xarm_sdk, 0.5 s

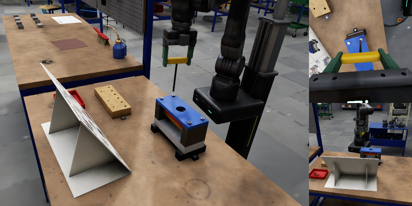R 462 173 292, 0 0 -100, -100 7 0, 84. Base. Camera 881 934 624, -35 -79 -51, -93 37 6
arm.set_servo_cartesian([461.6, 172.7, 291.7, -179.8, 0.0, -93.9])
arm.set_gripper_position(650)
base.move(0.0, 0.0, 0.0)

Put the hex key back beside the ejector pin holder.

arm.set_servo_cartesian([517.0, 97.8, 291.9, -179.9, 0.1, -69.5])
arm.set_gripper_position(541)
base.move(-0.1, 0.2, 0.0)
